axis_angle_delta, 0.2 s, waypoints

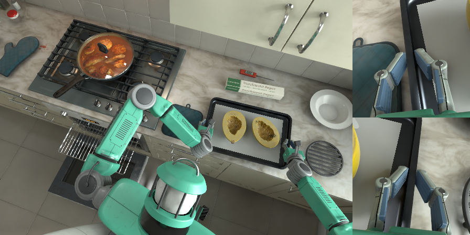R 672 -320 955, 78 23 -58, 28 -96 -1, 14. L 554 78 953, 78 23 -58, 28 -96 0, 14. Base. Camera 97 -21 2067, 33 20 -92, 53 -85 0

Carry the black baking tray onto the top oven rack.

right position: -3.2 0.7 1.9; rotation: -0.09 -0.05 -0.99 4.0; gripper: 0.0
left position: -0.1 1.3 1.8; rotation: 0.07 -0.08 -0.99 4.5; gripper: 0.0
base: 0.0 0.0 0.0
